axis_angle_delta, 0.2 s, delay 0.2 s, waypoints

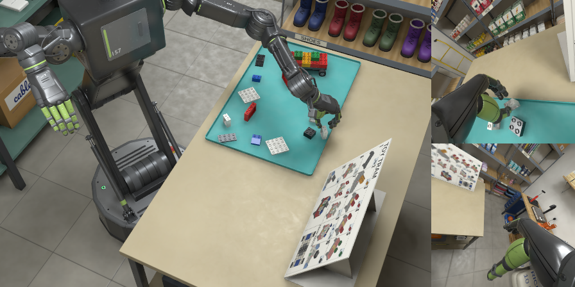R 369 -326 1262, 0 0 -100, 100 0 0, 96, tips 15 -12 123, 21 106 124, 4 106 125, -13 107 122, -28 104 102. L 599 452 888, 0 1 -100, -47 -88 0, 23, tips 15 -28 124, 24 -66 125, 7 -66 125, -10 -40 66, -21 -39 60. Base. Camera 1391 -532 2323, -52 34 -78, 58 81 -3

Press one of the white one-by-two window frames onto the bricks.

right position: 0.0 0.1 0.0; rotation: -0.10 -0.98 0.14 0.1; thumb: 0.0 0.0 0.0
left position: 0.0 0.0 -0.1; gripper: 2.3; thumb: 0.0 0.1 0.0; index: 0.0 0.0 0.0; middle: 0.0 0.0 -0.1; ring: 0.0 0.0 -0.1; little: 0.1 0.0 0.0
base: 0.0 0.0 0.0
